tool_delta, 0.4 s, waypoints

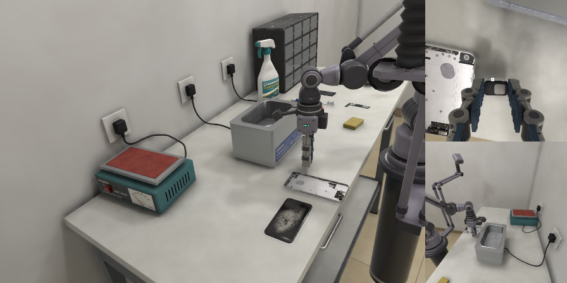R 213 493 744, -1 100 -2, 42 2 91, 29. Camera 536, -6 48 88, 99 13 0

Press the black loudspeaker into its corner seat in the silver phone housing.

R455467495507496423498
